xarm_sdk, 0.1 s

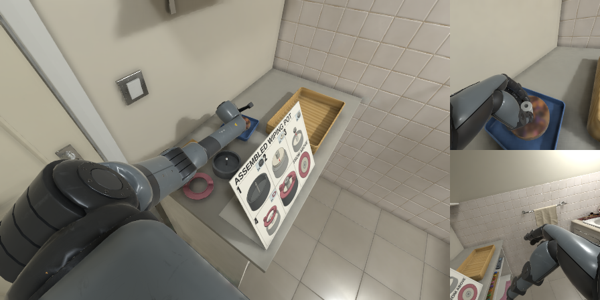R 485 -295 379, 45 65 -61, 88 -44 18, 96, tips 17 -13 122, 29 106 123, 6 107 125, -18 107 121. L 740 443 54, 42 -23 -88, -54 -84 -3, 17, tips 17 -31 123, 25 -65 124, 6 -64 124, -14 -43 56. Base. Head 38 49. Camera 112 48 695, 51 40 -76, 61 -79 0
right.set_servo_cartesian([485.0, -294.7, 379.0, 163.6, -50.7, 76.2])
right.set_gripper_position(850)
right.move_thumb(16.8, -12.6, 122.0)
right.move_index(29.1, 105.9, 123.5)
right.move_middle(5.6, 106.9, 124.6)
right.move_ring(-18.0, 106.8, 121.1)
left.set_servo_cartesian([740.5, 443.1, 54.5, -177.7, -28.5, -34.0])
left.set_gripper_position(154)
left.move_thumb(17.3, -30.9, 123.1)
left.move_index(25.2, -65.4, 124.2)
left.move_middle(5.6, -64.1, 124.0)
left.move_ring(-13.5, -42.5, 56.2)
base.move(0.0, 0.0, 0.0)
head.move(37.8, 49.4)

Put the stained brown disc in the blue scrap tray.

right.set_servo_cartesian([484.9, -294.7, 379.0, 163.6, -50.8, 76.2])
left.set_servo_cartesian([739.5, 443.3, 49.5, -176.8, -28.4, -34.5])
left.set_gripper_position(19)
left.move_thumb(19.3, -47.8, 118.0)
left.move_index(24.2, -57.2, 122.3)
left.move_middle(5.6, -55.6, 120.3)
left.move_ring(-13.4, -42.1, 56.5)
base.move(0.0, 0.1, 0.0)
